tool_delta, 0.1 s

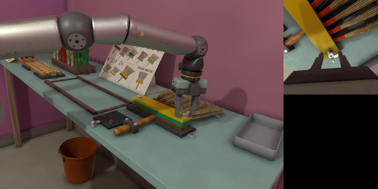R 176 296 672, 0 100 0, 96 0 28, 47. Camera 373, 3 34 94, 100 -8 0

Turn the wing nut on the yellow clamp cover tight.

R500500499500500500460
